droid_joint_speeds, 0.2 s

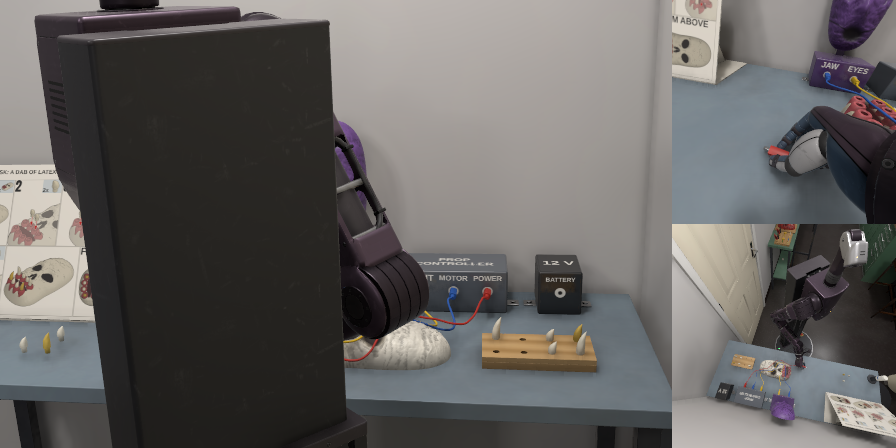R joints -38 9 -2 116 -26 -37 92, 293 -205 812, 45 31 -84, 57 -82 0, 3, tips 14 28 105, 13 50 105, 6 37 62, -8 34 55, -18 33 50. Torso joints 786. Base. Camera -813 347 1390, 79 -55 -28, -58 -81 -5

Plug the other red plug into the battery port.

[0.00, 0.00, 0.00, 0.00, 0.00, 0.00, 0.00, 1.00, 0.005, 0.014, -0.002, 0.004, -0.009, 0.000, 0.000, 0.001, -0.006, 0.000, 0.000, -0.007, 0.005, 0.000, 0.000, 0.000, 0.000, 0.000, 0.00]
